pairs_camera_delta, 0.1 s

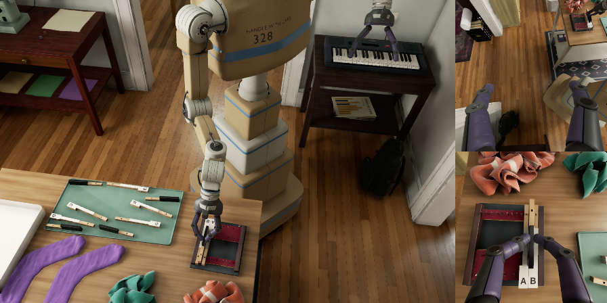R -75 282 1196, -13 94 32, -98 -16 9, 2, tips 0 -9 145, 0 10 146. L 496 -326 1237, -8 97 24, -98 -12 16, 126, tips 0 75 146, 0 -74 147. Base. Camera 1149, 0 -65 -76

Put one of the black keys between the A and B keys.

R: position x=+0 y=+3 z=+4 rotation rx=+0.7 ry=+0.1 rz=+0.1 grip=-2 thumb thumb_x=+0 thumb_y=+25 thumb_z=-15 index index_x=+0 index_y=-36 index_z=-23 | L: position x=+0 y=+0 z=+0
